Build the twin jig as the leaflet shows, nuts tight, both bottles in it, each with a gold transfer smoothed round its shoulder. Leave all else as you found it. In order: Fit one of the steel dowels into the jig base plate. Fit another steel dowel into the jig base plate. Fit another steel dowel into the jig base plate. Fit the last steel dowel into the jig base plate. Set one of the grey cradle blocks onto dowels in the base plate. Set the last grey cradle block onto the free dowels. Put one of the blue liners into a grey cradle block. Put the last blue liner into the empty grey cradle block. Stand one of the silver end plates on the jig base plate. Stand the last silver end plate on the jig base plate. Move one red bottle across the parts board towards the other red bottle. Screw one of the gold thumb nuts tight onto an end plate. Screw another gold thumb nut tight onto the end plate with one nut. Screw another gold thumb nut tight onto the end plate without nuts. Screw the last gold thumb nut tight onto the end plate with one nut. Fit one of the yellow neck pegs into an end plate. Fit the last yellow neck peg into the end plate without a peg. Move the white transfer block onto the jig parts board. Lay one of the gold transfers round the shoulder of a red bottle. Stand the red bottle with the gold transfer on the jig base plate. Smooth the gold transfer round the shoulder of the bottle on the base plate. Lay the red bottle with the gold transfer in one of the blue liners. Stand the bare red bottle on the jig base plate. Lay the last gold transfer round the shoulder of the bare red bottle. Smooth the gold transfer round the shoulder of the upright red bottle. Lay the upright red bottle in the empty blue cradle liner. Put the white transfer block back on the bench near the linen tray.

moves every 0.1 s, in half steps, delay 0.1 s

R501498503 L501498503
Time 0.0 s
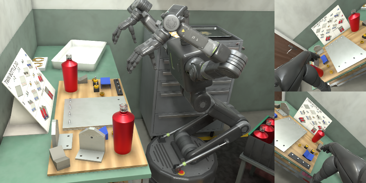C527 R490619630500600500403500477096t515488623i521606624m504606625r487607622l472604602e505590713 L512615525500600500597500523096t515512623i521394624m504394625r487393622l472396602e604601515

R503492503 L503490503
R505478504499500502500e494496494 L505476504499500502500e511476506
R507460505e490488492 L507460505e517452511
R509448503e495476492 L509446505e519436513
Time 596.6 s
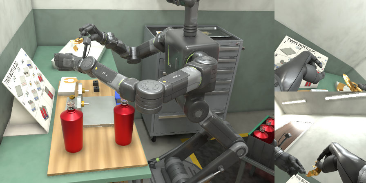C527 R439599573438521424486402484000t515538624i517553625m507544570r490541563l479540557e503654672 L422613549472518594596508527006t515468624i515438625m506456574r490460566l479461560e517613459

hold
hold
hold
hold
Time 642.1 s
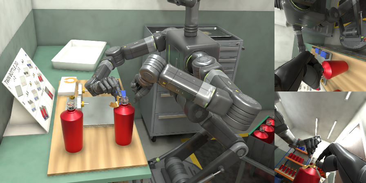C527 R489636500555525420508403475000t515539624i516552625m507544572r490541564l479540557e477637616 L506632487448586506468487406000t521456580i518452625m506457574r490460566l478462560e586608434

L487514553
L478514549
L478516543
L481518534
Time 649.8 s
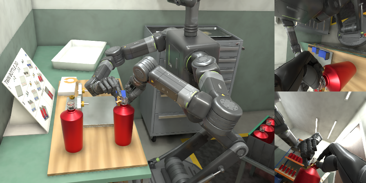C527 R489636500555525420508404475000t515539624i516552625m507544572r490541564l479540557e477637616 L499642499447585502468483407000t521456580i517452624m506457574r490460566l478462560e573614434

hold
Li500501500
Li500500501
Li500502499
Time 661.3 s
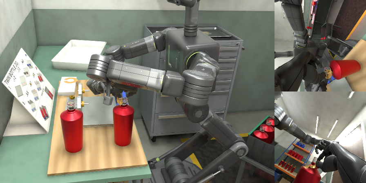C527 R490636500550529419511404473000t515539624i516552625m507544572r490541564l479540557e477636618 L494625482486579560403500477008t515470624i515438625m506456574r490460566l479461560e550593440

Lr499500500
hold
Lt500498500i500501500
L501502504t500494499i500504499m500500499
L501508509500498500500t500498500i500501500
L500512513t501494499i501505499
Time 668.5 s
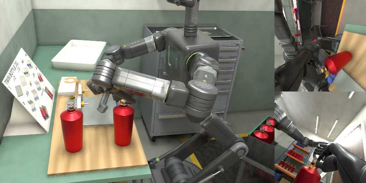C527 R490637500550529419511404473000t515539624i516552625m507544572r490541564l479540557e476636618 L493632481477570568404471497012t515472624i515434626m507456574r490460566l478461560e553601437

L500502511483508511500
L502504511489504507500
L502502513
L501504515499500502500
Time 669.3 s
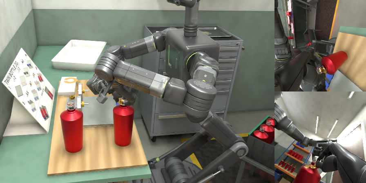C527 R490636500550529419511404473000t515539624i516552625m507544572r490541564l479540557e476636618 L492634486475574563406466503012t515472624i515434626m507456574r490460566l478461560e552600438

hold
hold
Lt500497500i500501499
Lt500495500
Li500501500
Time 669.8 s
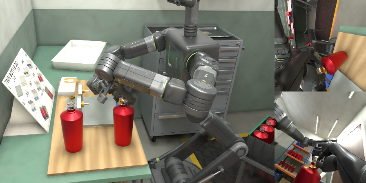C527 R490636500550529419511404473000t515539624i516552625m507544572r490541564l479540557e476636618 L493634486475574563406466503011t515471624i515434625m507456574r490460566l478461560e553600438

Lt500496500i500499500
Lt500496500
hold
Lt500496500
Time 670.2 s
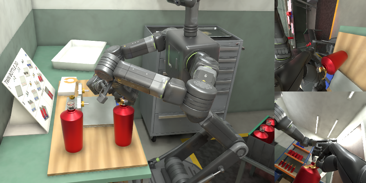C527 R490636500550529419511404473000t515539624i516552625m507544572r490541564l479540557e476636618 L492634486475574563406466503006t515465624i516433625m507456574r490460566l478461560e553600438

Lt500500499i500501500
Lt500500499i500502499m500500499r500500498l500500499
Li500502500m500500498r500500497l500500498
Lm500500497
Ll501500498
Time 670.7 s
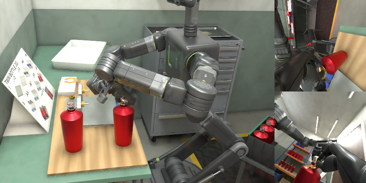C527 R490636500550529419511404473000t515539624i516552625m507544572r490541564l479540557e476636618 L492634486475574563406466503004t515464623i516433625m507456572r490460564l478461558e553600438

Lr500500499
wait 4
Lm500500499
hold
hold
hold
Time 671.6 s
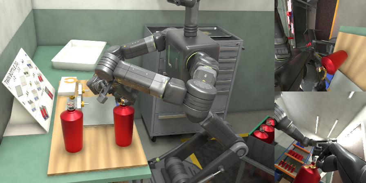C527 R490636500550529419511404473000t515539624i516552625m507544572r490541564l479540557e476636618 L492634486475574563406466503004t515464623i516434625m507456570r490460563l479461557e553600438

hold
hold
hold
hold
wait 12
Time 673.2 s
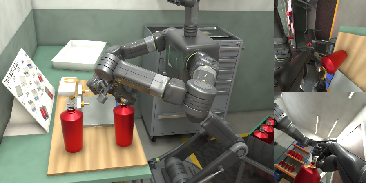C527 R490636500550529419511404473000t515539624i516552625m507544572r490541564l479540557e476636618 L492634486475574563406466503004t515464623i516434625m507456570r490460563l479461557e553600438

hold
hold
hold
hold
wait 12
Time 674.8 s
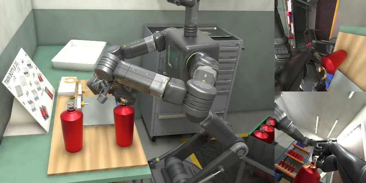C527 R490636500550529419511404473000t515539624i516552625m507544572r490541564l479540557e476636618 L492634486475574563406466503004t515464623i516434625m507456570r490460563l479461557e553600438

hold
hold
hold
hold
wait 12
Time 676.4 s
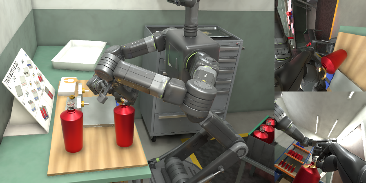C527 R490636500550529419511404473000t515539624i516552625m507544572r490541564l479540557e476636618 L492634486475574563406466503004t515464623i516434625m507456570r490460563l479461557e553600438

hold
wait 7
L502498501
hold
L501496498
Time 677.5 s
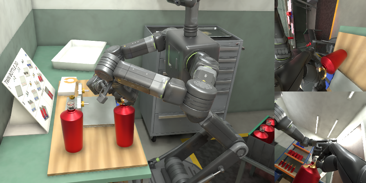C527 R490636500550529419511404473000t515539624i516552625m507544572r490541564l479540557e476636618 L493634485475574563406466503004t515464623i516434625m507456570r490460563l479461557e553601438

hold
hold
hold
hold
hold
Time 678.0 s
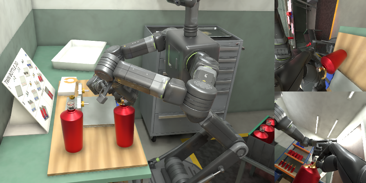C527 R490636500550529419511404473000t515539624i516552625m507544572r490541564l479540557e476636618 L492634485475574563406466503004t515464623i516434625m507456570r490460563l479461557e553600438

hold
hold
hold
hold
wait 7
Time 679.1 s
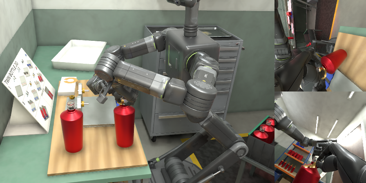C527 R490636500550529419511404473000t515539624i516552625m507544572r490541564l479540557e476636618 L492634485475574563406466503004t515464623i516434625m507456570r490460563l479461557e553600438

hold
hold
hold
hold
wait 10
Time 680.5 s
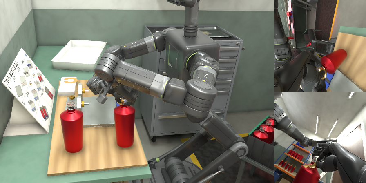C527 R490636500550529419511404473000t515539624i516552625m507544572r490541564l479540557e476636618 L492634485475574563406466503004t515464623i516434625m507456570r490460563l479461557e553600438

hold
hold
hold
hold
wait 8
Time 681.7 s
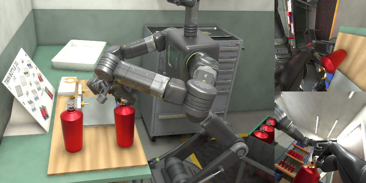C527 R490636500550529419511404473000t515539624i516552625m507544572r490541564l479540557e476636618 L492634485475574563406466503004t515464623i516434625m507456570r490460563l479461557e553600438

hold
hold
hold
hold
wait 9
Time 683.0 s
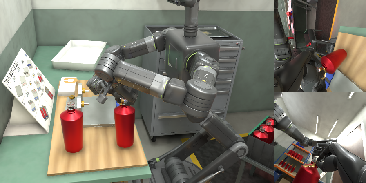C527 R490636500550529419511404473000t515539624i516552625m507544572r490541564l479540557e476636618 L492634485475574563406466503004t515464623i516434625m507456570r490460563l479461557e553600438

hold
hold
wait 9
L504498501
R504498501 L504498499
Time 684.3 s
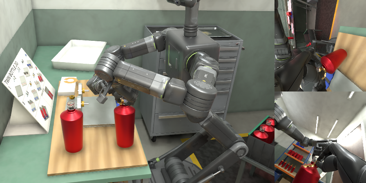C527 R490636500550529419511404473000t515539624i516552625m507544572r490541564l479540557e476636618 L492634485475574563406466503004t515464623i516434625m507456570r490460563l479461557e553600437

R505498498 L505498498
R508498496 L507498498
R508498495 L508498496
R508498495 L508498495
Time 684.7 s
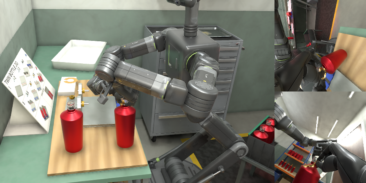C527 R491637499550529419511404472000t515539624i516552625m507544572r490541564l479540557e477637617 L493634484475574563406466503004t515464623i516434625m507456570r490460563l479461557e554601437

R508498495 L508498495
R508498496 L508500496
R507496498
L504498499
